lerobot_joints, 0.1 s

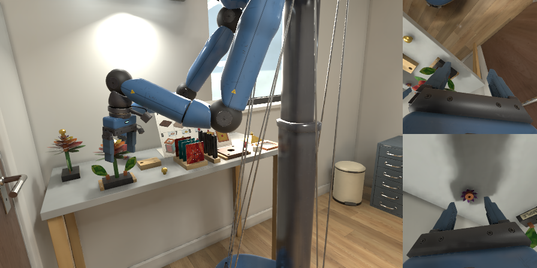R joints 18 31 53 1 -68 -2, 639 -390 54, 25 -7 -97, 27 96 0, 64. L joints -13 13 104 3 -107 -15, 521 98 182, 15 -9 -99, 50 87 0, 85. Torso joints 832. Base. Camera 317 809 393, -8 -97 -23, -99 10 -6
{"right_j1.pos": 17.6, "right_j2.pos": 30.5, "right_j3.pos": 53.0, "right_j4.pos": 0.8, "right_j5.pos": -68.5, "right_j6.pos": -2.3, "right_grip.pos": 69, "left_j1.pos": -13.5, "left_j2.pos": 13.3, "left_j3.pos": 103.7, "left_j4.pos": 3.1, "left_j5.pos": -107.4, "left_j6.pos": -15.3, "left_grip.pos": 90, "t1.pos": 832.1, "forward.pos": 0.0, "left.pos": 0.0, "turn_left.pos": 0.0}

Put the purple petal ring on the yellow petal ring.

{"right_j1.pos": 17.3, "right_j2.pos": 31.2, "right_j3.pos": 50.4, "right_j4.pos": -0.1, "right_j5.pos": -66.5, "right_j6.pos": 1.0, "right_grip.pos": 69, "left_j1.pos": -13.5, "left_j2.pos": 13.3, "left_j3.pos": 103.6, "left_j4.pos": 3.1, "left_j5.pos": -107.4, "left_j6.pos": -15.3, "left_grip.pos": 90, "t1.pos": 832.1, "forward.pos": 0.1, "left.pos": 0.0, "turn_left.pos": 0.0}
